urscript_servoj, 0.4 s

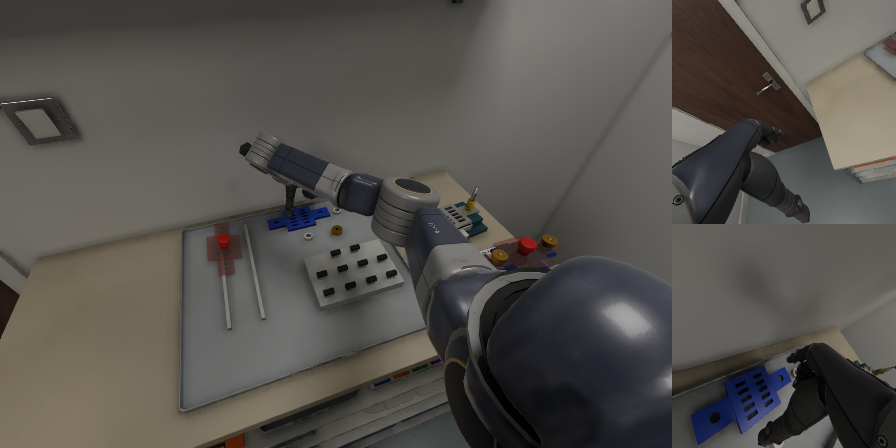R joints 23 76 -76 42 34 -87 89, 674 -335 70, -1 2 -100, 34 -94 -2, 72, tips 15 -12 123, 15 106 124, 6 44 74, -10 41 66, -21 39 60. L joints 94 89 -43 98 93 -99 4, 368 452 346, 0 0 -100, -100 0 0, 96, tips 15 12 123, 21 -106 124, 4 -106 125, -13 -107 122, -28 -104 102. Torso joints 601. Base. Head -34 44. Camera 102 -45 606, 59 -41 -70, -57 -83 0
servoj([0.4072, 1.3189, -1.3195, 0.7289, 0.5897, -1.5181, 1.5477]) # right
rq_move(64) # right
set_thumb([0.015, -0.012, 0.123]) # right
set_index([0.015, 0.106, 0.124]) # right
set_middle([0.006, 0.044, 0.074]) # right
set_ring([-0.010, 0.041, 0.066]) # right
set_little([-0.021, 0.039, 0.060]) # right
servoj([1.6395, 1.5464, -0.7578, 1.7098, 1.6164, -1.7348, 0.0749]) # left
rq_move(0) # left
set_thumb([0.015, 0.012, 0.123]) # left
set_index([0.021, -0.106, 0.124]) # left
set_middle([0.004, -0.106, 0.125]) # left
set_ring([-0.013, -0.107, 0.122]) # left
set_little([-0.028, -0.104, 0.102]) # left
set_torso([0.601])
set_base([0.000, 0.000, 0.0000])
set_head([-0.6005, 0.7678])

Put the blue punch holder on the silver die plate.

servoj([0.2458, 1.3122, -1.3093, 0.4879, 0.5668, -1.4703, 1.6215]) # right
set_thumb([0.016, -0.013, 0.124]) # right
set_index([0.016, 0.106, 0.124]) # right
set_little([-0.021, 0.039, 0.059]) # right
servoj([1.6403, 1.5461, -0.7569, 1.7103, 1.6176, -1.7356, 0.0751]) # left
